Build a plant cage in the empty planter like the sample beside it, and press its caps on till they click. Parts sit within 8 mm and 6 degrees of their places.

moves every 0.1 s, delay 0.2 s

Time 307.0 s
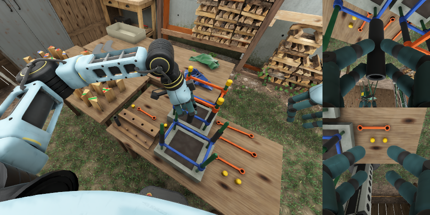C553 R610582303500600500585500447025t519479631i519521631m481521631r481480631e627547231 L530587309546589495512499599000t519509627i519496626m481482630r481517630e428554314

L528489442499512499500t500504501i500494502m500509497r500492497
L526490446500511499500t500508502i500489504m500502499r500498499
L520492457500509500500t500507502
L514494469500507500500t500500501i500499501m500510497r500490497
L507497483t500492498i500510496m500517494r500483494
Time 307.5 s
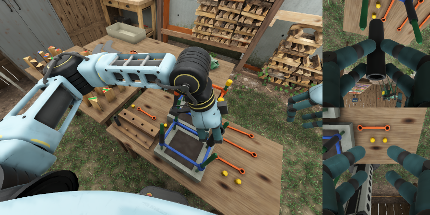C553 R610582303500600500585500447025t519479631i519521631m481521631r481480631e627547231 L542583286545589487528500596012t519516629i519487629m481481630r481518630e444551316

Lt500491497i500512495m500518493r500482493
hold
L498499499t500498499i500504498
Lt500504501i500495502m500509497r500492497
Lt500508503i500489504m500502499r500498499
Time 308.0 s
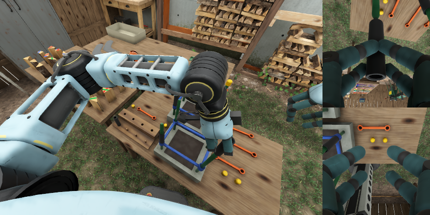C553 R610582303500600500585500447025t519479631i519521631m481521631r481480631e627547231 L543582283545588486530500595000t519509627i519496626m481482630r481517630e448550316

hold
Lt500501500i500499500m500510497r500490497
Lt500493497i500510496m500517494r500483494
Lt500491497i500513495m500518493r500482493
Lt500494498i500509496
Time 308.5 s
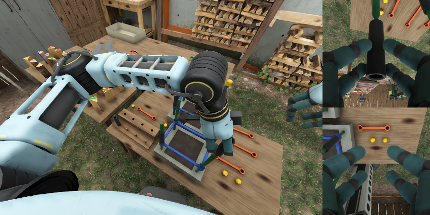C553 R610582303500600500585500447025t519479631i519521631m481521631r481480631e627547231 L543582283545588486530500595002t519511628i519493627m481482630r481517630e448550316

L498500499i500504498
Lt500504501i500495502m500508497r500492497
Lt500508502i500489504m500502499r500498499
L498499499t500507503
L500501498500500501500t500499500i500499500m500510497r500490497
L502505498501500503500t500492497i500511495m500518493r500482493
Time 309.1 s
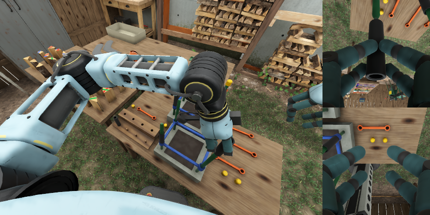C553 R610582303500600500585500447025t519479631i519521631m481521631r481480631e627547231 L543582283545588486530500595008t519514629i519490628m481481630r481518630e448550316

L503511498501500504500m500518493
L502515498
L500519498
L499523498t500504502i500495503m500508498r500492498
L498531499500500500500t500508503i500489505m500502500r500498500
